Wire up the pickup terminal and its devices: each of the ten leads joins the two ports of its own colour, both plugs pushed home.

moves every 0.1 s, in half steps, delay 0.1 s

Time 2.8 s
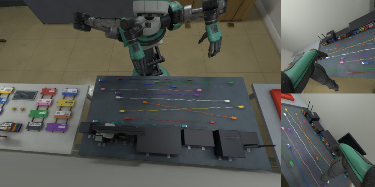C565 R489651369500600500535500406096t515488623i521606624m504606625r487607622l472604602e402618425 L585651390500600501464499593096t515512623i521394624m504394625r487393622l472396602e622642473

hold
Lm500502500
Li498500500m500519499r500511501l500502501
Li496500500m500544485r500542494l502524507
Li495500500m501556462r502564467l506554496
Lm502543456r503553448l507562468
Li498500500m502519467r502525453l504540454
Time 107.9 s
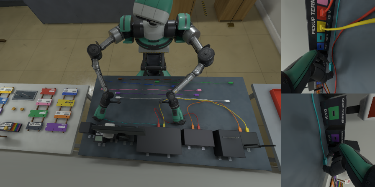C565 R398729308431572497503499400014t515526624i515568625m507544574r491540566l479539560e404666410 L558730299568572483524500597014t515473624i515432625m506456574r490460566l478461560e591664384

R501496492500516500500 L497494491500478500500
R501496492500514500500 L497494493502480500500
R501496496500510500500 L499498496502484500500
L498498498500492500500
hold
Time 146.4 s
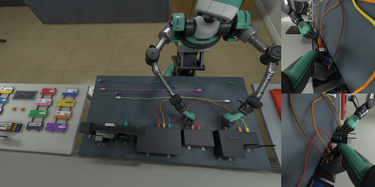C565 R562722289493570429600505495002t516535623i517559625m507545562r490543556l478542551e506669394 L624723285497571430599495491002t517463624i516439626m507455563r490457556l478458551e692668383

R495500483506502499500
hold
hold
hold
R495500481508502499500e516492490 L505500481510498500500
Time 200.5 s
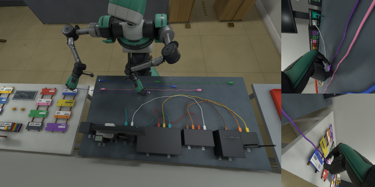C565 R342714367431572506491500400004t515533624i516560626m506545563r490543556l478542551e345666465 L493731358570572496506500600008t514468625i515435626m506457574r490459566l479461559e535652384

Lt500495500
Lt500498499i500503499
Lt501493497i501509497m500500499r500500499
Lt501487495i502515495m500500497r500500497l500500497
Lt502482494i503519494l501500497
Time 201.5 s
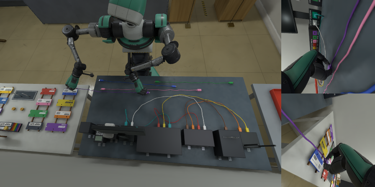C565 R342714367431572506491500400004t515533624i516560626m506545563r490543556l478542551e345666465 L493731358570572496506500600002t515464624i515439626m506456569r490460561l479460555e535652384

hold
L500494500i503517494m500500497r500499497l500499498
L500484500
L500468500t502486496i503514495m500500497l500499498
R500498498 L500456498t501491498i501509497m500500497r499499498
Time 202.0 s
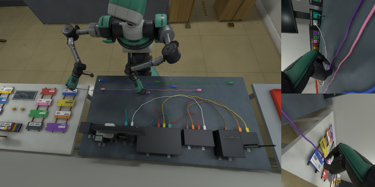C565 R342714366431572506491500400004t515533624i516560626m506545563r490543556l478542551e345666465 L493729358569572496506500600002t515465624i516439626m506456565r490459557l479459552e535651385

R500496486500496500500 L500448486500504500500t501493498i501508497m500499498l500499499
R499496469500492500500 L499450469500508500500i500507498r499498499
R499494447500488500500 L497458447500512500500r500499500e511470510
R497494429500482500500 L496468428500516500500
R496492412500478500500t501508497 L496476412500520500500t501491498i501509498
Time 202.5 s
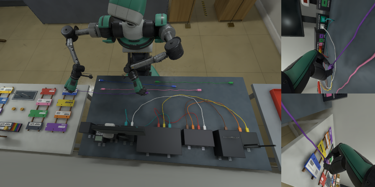C565 R341713358430572502497500400004t515533624i516560626m506545563r490543556l478542551e345665461 L492717350569572492513500599003t515465624i515439626m507455563r490457556l478458551e539645387

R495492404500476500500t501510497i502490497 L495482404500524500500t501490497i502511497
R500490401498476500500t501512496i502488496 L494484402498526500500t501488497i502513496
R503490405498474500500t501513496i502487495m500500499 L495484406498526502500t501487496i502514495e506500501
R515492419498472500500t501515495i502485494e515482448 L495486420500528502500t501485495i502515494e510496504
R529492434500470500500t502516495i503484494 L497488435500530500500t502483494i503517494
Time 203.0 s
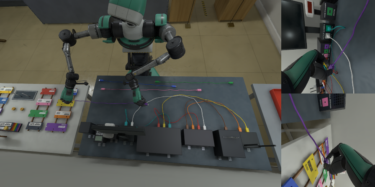C565 R341712334432572488518500402003t515533624i516559625m506545563r490543556l478542551e347661445 L491713325566572478533500595003t515464624i515440625m507455563r490457556l478458551e541644387

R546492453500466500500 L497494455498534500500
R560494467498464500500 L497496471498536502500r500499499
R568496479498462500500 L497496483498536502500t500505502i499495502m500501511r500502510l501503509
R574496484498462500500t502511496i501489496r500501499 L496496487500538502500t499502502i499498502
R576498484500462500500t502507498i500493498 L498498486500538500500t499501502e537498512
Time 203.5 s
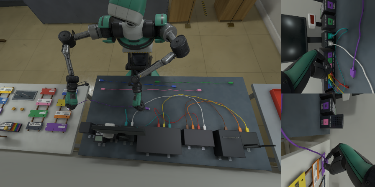C565 R355711323439572467547500412003t515534624i517559625m506545563r490543556l478542551e350658439 L489711315556572459559500581000t515459623i517445624m507456568r490459561l479460555e547643389

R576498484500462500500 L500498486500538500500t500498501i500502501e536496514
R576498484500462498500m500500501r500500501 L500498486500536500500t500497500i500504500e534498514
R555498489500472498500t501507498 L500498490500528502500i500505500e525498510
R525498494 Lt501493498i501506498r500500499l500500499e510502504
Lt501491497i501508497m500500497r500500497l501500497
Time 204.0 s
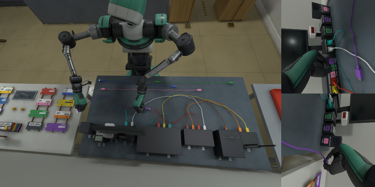C565 R372710318451572451571500429004t516533624i516560626m506545563r490543556l478542551e351657435 L488711312542572445580500560000t515459625i516446626m506456574r490459566l479461560e555643392

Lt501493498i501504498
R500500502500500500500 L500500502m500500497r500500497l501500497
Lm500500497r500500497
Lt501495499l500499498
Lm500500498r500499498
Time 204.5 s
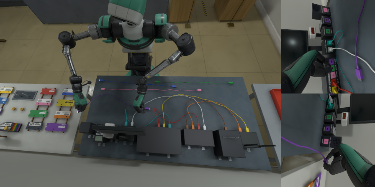C565 R372710318451572451571500429004t516533624i516560626m506545563r490543557l478542551e351657435 L488711312541572445580500560000t515457624i517446626m507456570r490459562l479461556e556643392

Lt501496499i501504499
L502500502500496500500t500501499i500500499m500500501r500500501l500500501
L501502504500492500500t500510500i499493500m500500504r500501503l500500502
L503504509500484500500t500516500i498487500m500500505r500502504l500501504
L502506511500476500500t500516500i499487500m500501504
L504506513500470500500t500510500i499491500m500500502r500500502l500500502
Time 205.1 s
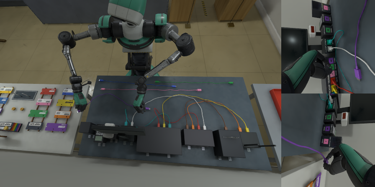C565 R372710318451572451571500429004t516533624i516560626m506545563r490543557l478542551e351657435 L489712312545572447576500565002t515465625i516440625m507456572r490460563l479461557e555643391

L506508515500464500500l500500501
L505508517500462500500t500501500r500499501
L505510517500462498500e460502487
L508510515500462498500e457498489
L507508517500462500500e463504490
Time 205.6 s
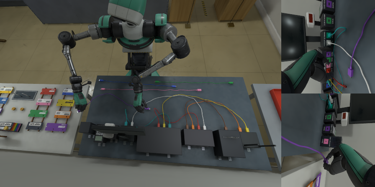C565 R372710318451572451571500429004t516533624i516560626m506545563r490543557l478542551e351657435 L490714317559572463553500585016t515474624i515432625m507456574r490460566l479461559e547645388

L507510517500462500500e463514488
L508508515500462500500e463512490
L506510513500466500500
L506504511500470500500
L506506511500478498500t500499500
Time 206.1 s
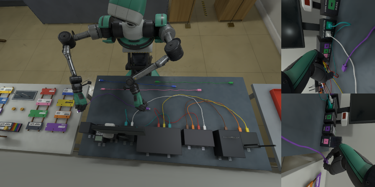C565 R372710318451572451571500429004t516533624i516560626m506545563r490543557l478542551e351657435 L493716321567572484523500597016t515474624i515432625m507456574r490460566l479461559e538647386

L503504507500486498500
hold
L500498500500498500500
hold
hold
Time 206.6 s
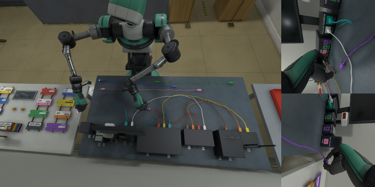C565 R372710318451572451571500429004t516533624i516560626m506545563r490543557l478542551e351657435 L493717323569572492511500599015t515474624i515432625m507456574r490460566l479461559e535649385

hold
L500506502
L500514502
L497526504
L497534504
L497540504
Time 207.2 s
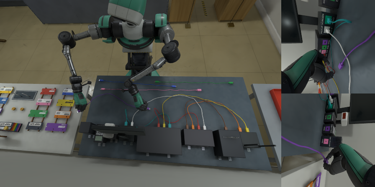C565 R372710318451572451571500429004t516533624i516560626m506545563r490543557l478542551e351657435 L493720323569572492511500599015t515474624i515432625m507456574r490460566l479461559e534650385

L497540504
L498536502
L498528502
L500518500e504518499
L500510500e508518499
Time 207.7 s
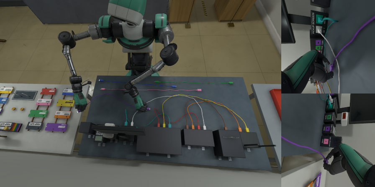C565 R372710318451572451571500429004t516533624i516560626m506545563r490543557l478542551e351657435 L493729324569572492511500599015t515474624i515432625m507456574r490460566l479461559e532656384

hold
hold
hold
Rt500507498 Lt500495500i500504500
R500500500
Lt500495500i500504500
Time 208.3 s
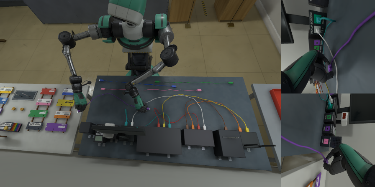C565 R372710318451572451571500429004t515533624i516560626m506545563r490543557l478542551e351657435 L493731324569572492512500599014t515473624i515432625m507456574r490460566l479461559e533658384

Lt500496500i500504500
Lt500496500i500504500
Lt500496500i500504500
Lt500495500i501505500
Lt500495498i501506498
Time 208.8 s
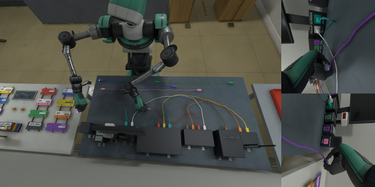C565 R372710318451572451571500429004t515533624i516560626m506545563r490543557l478542551e351657435 L493731324569572492511500599005t515467625i515438626m507456574r490460566l479461559e533658384

Lt501489496i502513496m500500497r500500497l501499498
Lt502483493i503517493
Lm500500497r500500497l501500497
Lt502483494i503517494m500500497r500500497l500500498
Lm500500497r500500497l500500498
